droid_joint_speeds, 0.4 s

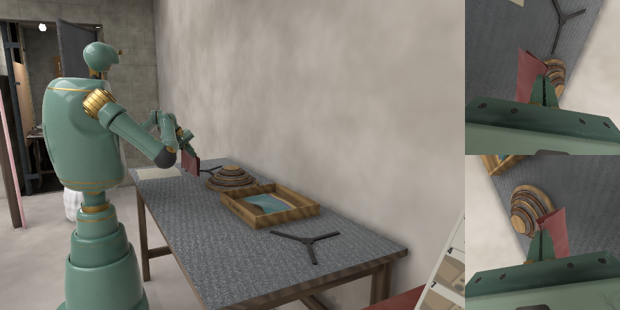R joints 48 26 -59 124 67 -131 23, 462 -99 198, 58 0 -81, -81 0 -58, 2. L joints 51 27 -62 124 69 -130 26, 462 98 199, 59 1 -81, 81 0 59, 2. Torso joints 381. Base. Camera -25 -1593 540, 41 88 -22, 90 -43 -1

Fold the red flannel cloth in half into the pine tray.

[0.00, -0.01, 0.00, 0.00, 0.00, -0.01, 0.01, 0.99, 0.00, 0.01, 0.00, 0.01, 0.00, 0.00, 0.00, 0.98, 0.000, 0.000, 0.000, 0.000]
